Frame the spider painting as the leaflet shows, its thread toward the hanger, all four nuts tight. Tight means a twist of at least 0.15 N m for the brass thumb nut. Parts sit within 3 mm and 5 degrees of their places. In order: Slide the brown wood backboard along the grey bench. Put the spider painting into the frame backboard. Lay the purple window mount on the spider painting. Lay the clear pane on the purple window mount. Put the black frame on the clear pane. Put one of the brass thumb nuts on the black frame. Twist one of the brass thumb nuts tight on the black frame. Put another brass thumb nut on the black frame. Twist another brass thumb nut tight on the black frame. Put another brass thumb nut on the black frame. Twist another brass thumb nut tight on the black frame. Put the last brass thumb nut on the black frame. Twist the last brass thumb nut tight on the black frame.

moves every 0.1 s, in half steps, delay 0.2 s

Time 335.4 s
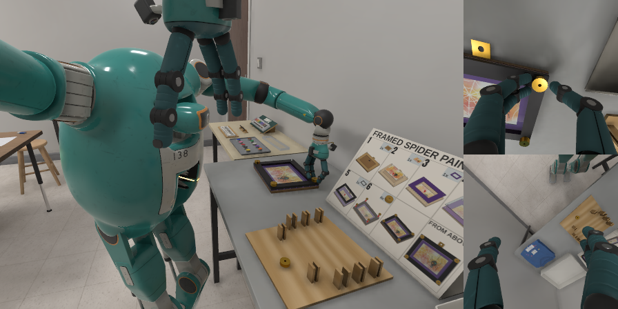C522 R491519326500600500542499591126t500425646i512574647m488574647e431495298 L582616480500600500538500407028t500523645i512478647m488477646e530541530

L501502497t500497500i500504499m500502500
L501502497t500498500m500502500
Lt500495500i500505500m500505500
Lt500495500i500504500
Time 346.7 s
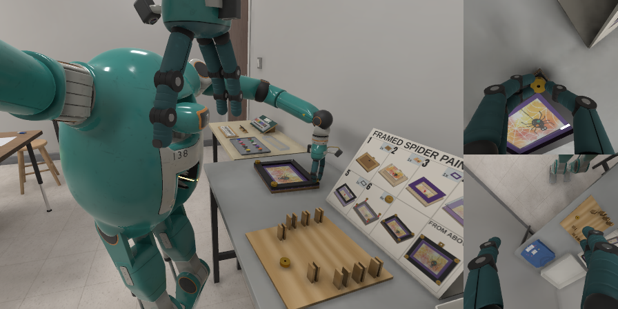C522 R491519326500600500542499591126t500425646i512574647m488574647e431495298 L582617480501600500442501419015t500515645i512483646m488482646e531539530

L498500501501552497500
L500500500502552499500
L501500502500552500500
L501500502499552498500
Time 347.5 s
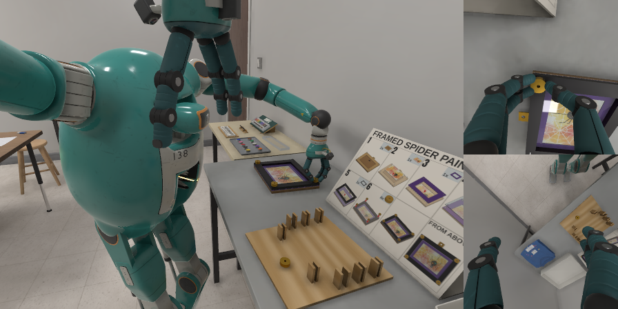C522 R491519326500600500542499591126t500425646i512574647m488574647e431495298 L582617480502600499402502482015t500515645i512484646m488482646e530537531

L500500500500522500500
L500500500500518500500
L500500500500500500500
hold
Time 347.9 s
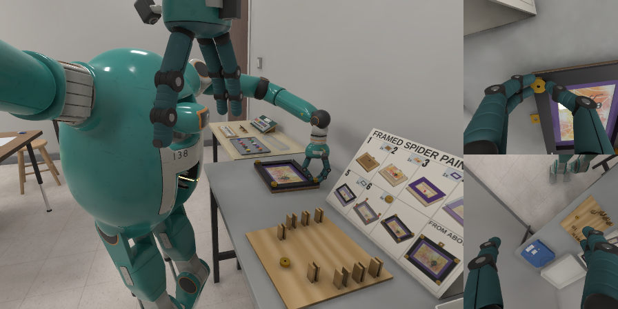C522 R491519326500600500542499591126t500425646i512574647m488574647e431495298 L582617480502600499400502504015t500515645i512484646m488483646e530537531

hold
L500500500500500500500
hold
hold
L500500500500506500500
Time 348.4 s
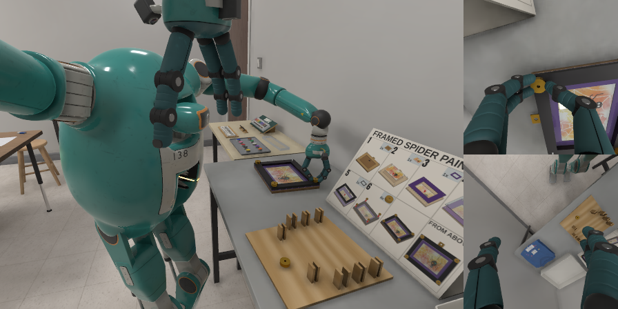C522 R491519326500600500542499591126t500425646i512574647m488574647e431495298 L582617480502600499400502501015t500515645i512484646m488482646e530537531

L500500500500516500500
L500500500500520500500
L500500500500520500500
L500500500500516500500
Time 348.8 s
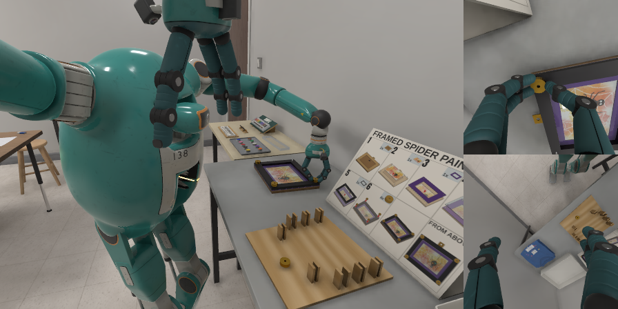C522 R491519326500600500542499591126t500425646i512574647m488574647e431495298 L582617480502600499400502510015t500515645i512484646m488482646e530537531

hold
L500500500
hold
Lt500480490i500515494m500518493
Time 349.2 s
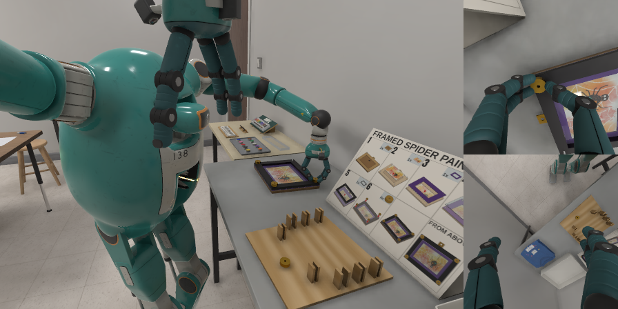C522 R491519326500600500542499591126t500425646i512574647m488574647e431495298 L582617480502600499401502516015t500515645i512484646m488482646e530537531

Lt500491497i500507498m500508498
Lt500501500i500499500m500499500
Lt500502500i500498500m500498500
Lt500502500i500497500m500497500
Lt500503500i500497500m500497500
Lt500507500i500494500m500495500
Lm500495500
Li500497500m500498500
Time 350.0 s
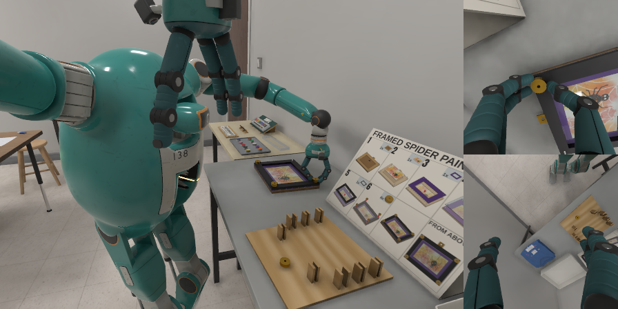C522 R491519326500600500542499591126t500425646i512574647m488574647e431495298 L582617480502600499401502517023t500519645i512480647m488478647e530537531

hold
Lm500501500
hold
L500498500
hold
L500496500
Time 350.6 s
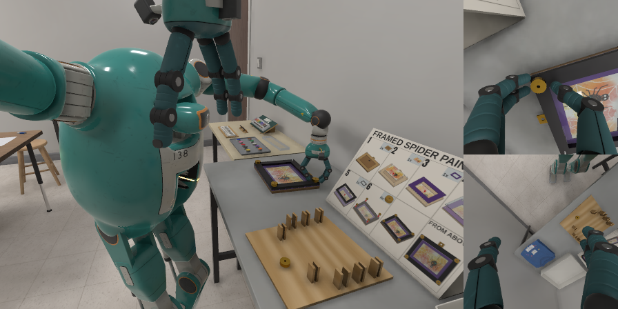C522 R491519326500600500542499591126t500425646i512574647m488574647e431495298 L581617480502600499401502517032t500525645i512476647m488476647e530537531

L500488500
L500478500
L496470493500496500500
L491462482500488500500
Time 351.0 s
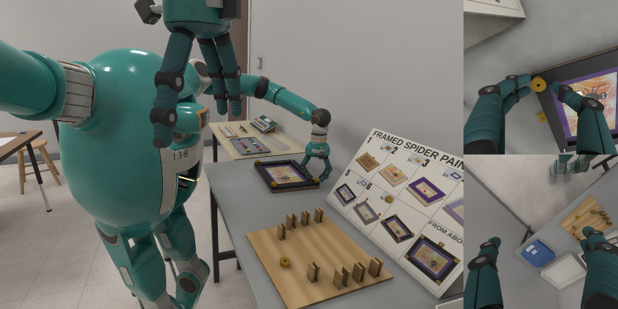C522 R491519326500600500542499591126t500425646i512574647m488574647e431495298 L581614480502600499401502517032t500525645i512476647m488476647e530535532

L481462458500472500500
L467472431498456501500
L454484406499442503500
L449492389499430503500
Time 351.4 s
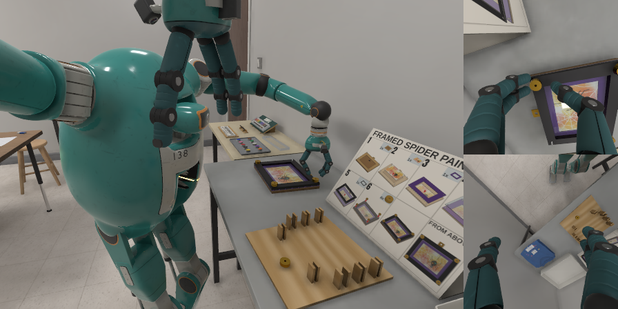C522 R491519326500600500542500591126t500425646i512574647m488574647e431495298 L577607472502600499400502497032t500525645i512476647m488476647e532534530

L446500381499424503500
L445500379498422504500
L445500379498422504500
L443500380499422503500
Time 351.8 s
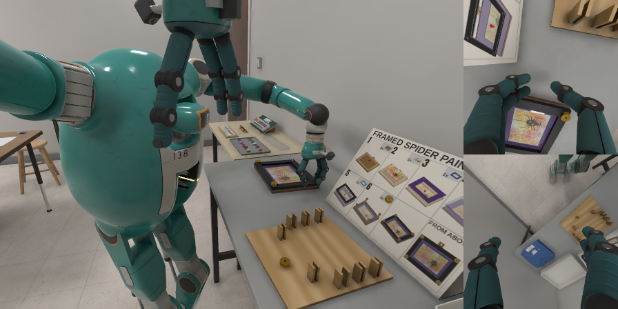C522 R491519326500600500542500591126t500425646i512574647m488574647e431495298 L566606447502600499416501446032t500525645i512476647m488476647e538542516

L443500380499422503500
L445500379499422503500
L444500377499422503500
L443500380501422502500
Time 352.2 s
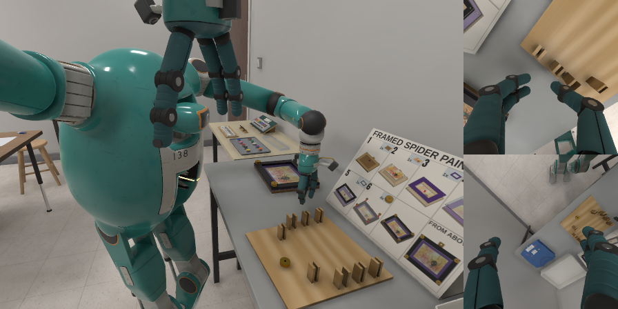C522 R491519326500600500542500591126t500425646i512574647m488574647e431495298 L554606421501600499459500409032t500525645i512476647m488476647e542550494

L443500380501420502500
L445500379499422503500
L448504387498428501500e465522388
L453510400500434500500e460520400
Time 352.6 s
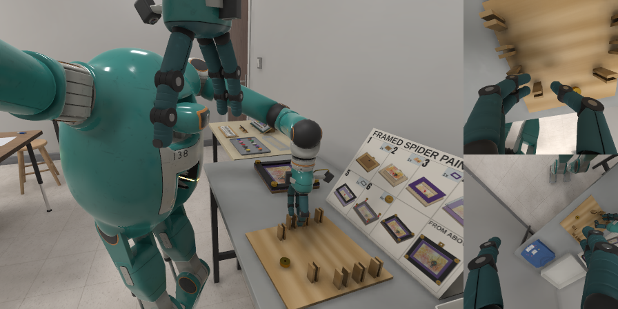C522 R491519326500600500542500591126t500425646i512574647m488574647e431495298 L543607394500600500516500401032t500525645i512476647m488476647e539556468

L464518426500450500500
L477526451500468500500
L490526476497482499500
L498520492
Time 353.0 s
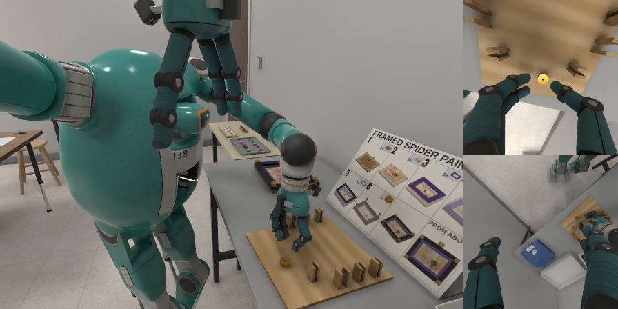C522 R491519326500600500542500591126t500425646i512574647m488574647e432495298 L535610377500600501551501414032t500525645i512476647m488476647e532559451

L500514500
hold
hold
hold
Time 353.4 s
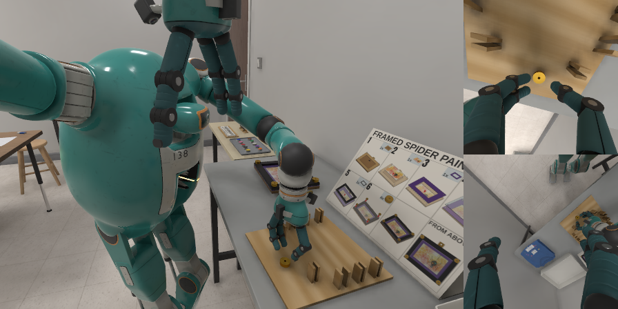C522 R491519326500600500542500591126t500425646i512574647m488574647e431495298 L534613376500600499554499416032t500525645i512476647m488476647e531560450

L500510500503500501500
L499522498
L499532498503500501500
L499538498503500501500
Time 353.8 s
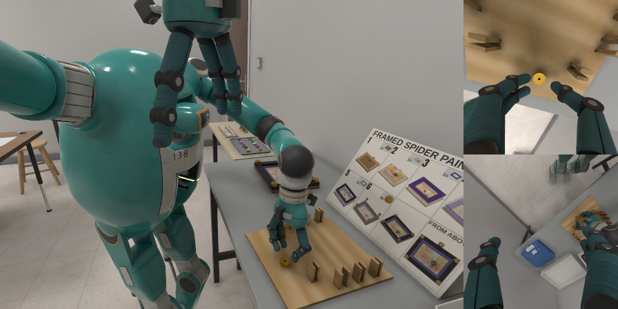C522 R491519326500600500542499591126t500425646i512574647m488574647e431495298 L534616376500600501554501416032t500525645i512476647m488476647e530561450

L499532498
L500520500
L500508500
L500504500
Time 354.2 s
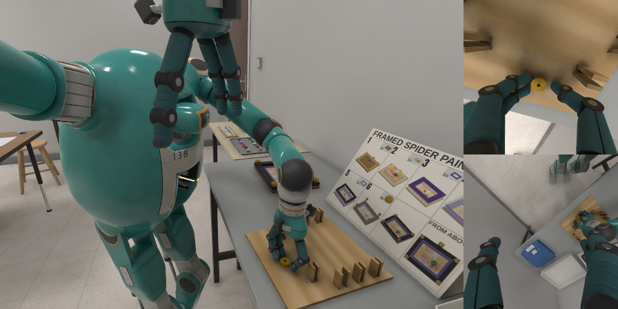C522 R491519326500600500542499591126t500425646i512574647m488574647e431495298 L534622376500600502554502416032t500525645i512476647m488476647e529563449

Lt500497500i500504500m500505500
Lt500491500i500505500
Lt500496500i500505500m500505500
Lt500496500i500505500m500506500
Lt500496500i500505500m500505500
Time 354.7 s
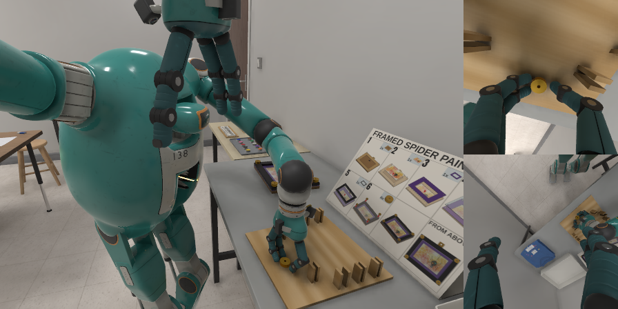C522 R491519326500600500542499591126t500425646i512574647m488574647e431495298 L534622376499600502554502416024t500520645i512479647m488479647e529563449

Li500505500m500506500
Lt500497499i500503499m500503499
Lt500491496i500507497m500508497
Lt500485493i500512495m500512495
Lt500484493m500513495
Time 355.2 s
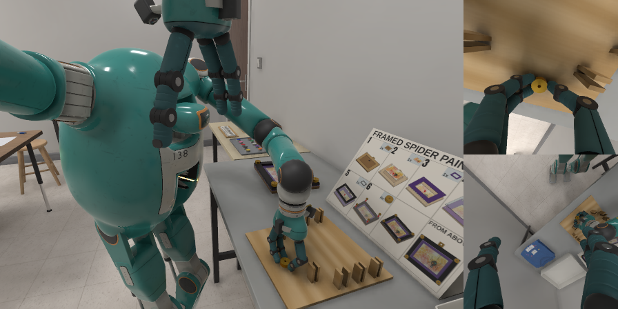C522 R491519326500600500542499591126t500425646i512574647m488574647e431496298 L534622376500600502554502416018t500518645i512483647m488482647e529563449

Lt500484493i500513495m500513495
hold
hold
L500492500
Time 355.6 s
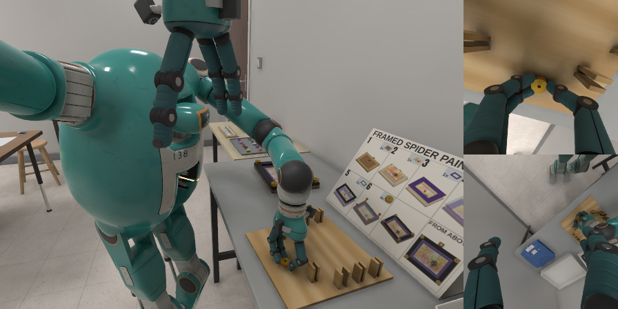C522 R491519326500600500542499591126t500425646i512574647m488574647e431495298 L534622376500600502554502416016t500517645i512484646m488483646e529563449

L500478500
L503460501
L501446506500496500500
L506444525500486500500
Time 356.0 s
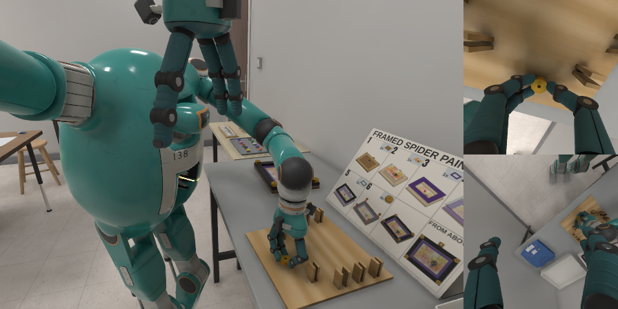C522 R491519326500600500542499591126t500425646i512574647m488574647e431495298 L534618376500600502554502416016t500517645i512484646m488483646e530561449

L512452547501474502500
L521468576501456502500e529496571
L527484603502440499500e539488598
L531496620503430501500e532494618
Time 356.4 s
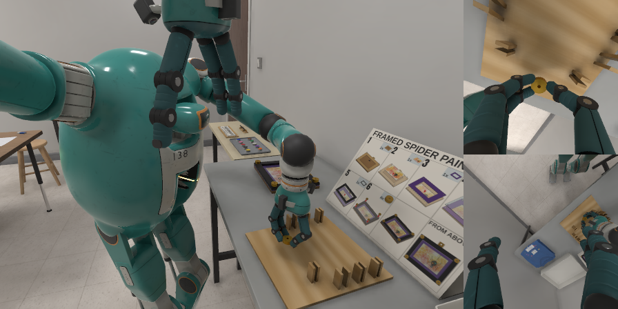C522 R491519326500600501542499591126t500425646i512574647m488574647e431495298 L537608386500600501569501428016t500517645i512484646m488483646e535559458

L530502627501426502500e523490626
L532502630501424502500e511490629
L533500627501424502500
L531504628501424502500
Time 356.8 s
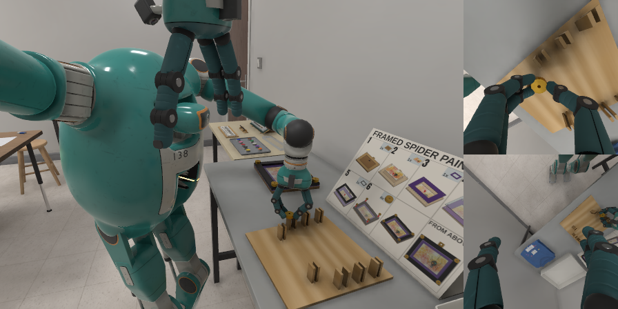C522 R491519326500600501542499591126t500425646i512574647m488574647e431495298 L543607412500600501596501474016t500517645i512484646m488483646e540557485

L534502629502424499500
L534502629502426499500
L533500627501426502500
L533502627501424502500
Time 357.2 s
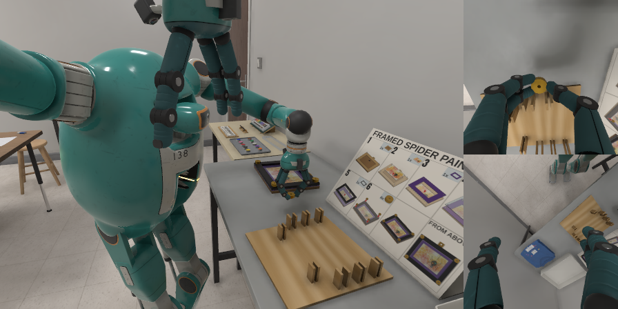C522 R491519326500600501542499591126t500425646i512574647m488574647e431495298 L550607440500600501596500529016t500517645i512484646m488483646e535556512

L533502627502424499500
L531502628502426499500
L531502628502426499500
L532502630503424501500
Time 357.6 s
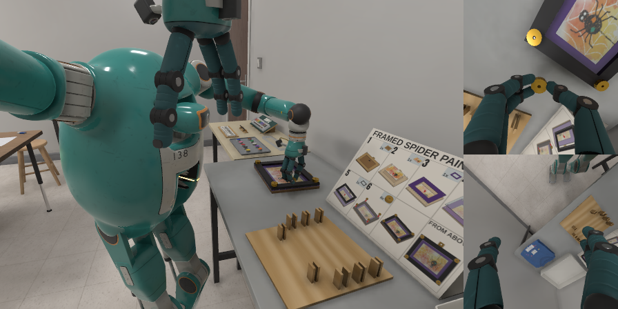C522 R491519326500600501542499591126t500425646i512574647m488574647e431495298 L557607468500600501565499576016t500517645i512484646m488483646e524549534

L533502627500426500500e444464562
L534502629502426499500e446466554
L532502630502424499500
L531502628502426499500
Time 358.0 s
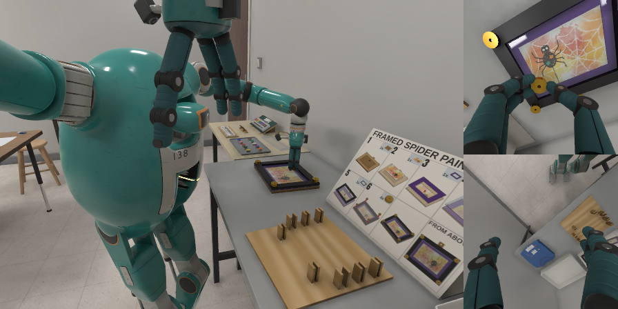C522 R491519326500600501542499591126t500425646i512574647m488574647e431495298 L564608496499600501515499599016t500517645i512484646m488483646e512540548

L531500628502426499500
L528504623500430500500
L527508614500434500500
L521512588502448499500
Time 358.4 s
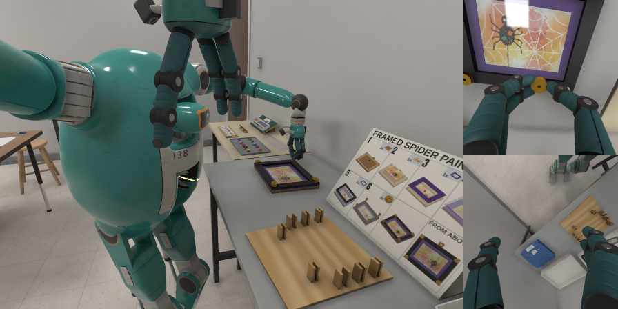C522 R491519326500600501542499591126t500425646i512574647m488574647e431495298 L570608523499600501460499592016t500517645i512484646m488483646e505533554

L514516562502464499500
L508518533502480499500
L505514511
L501508502
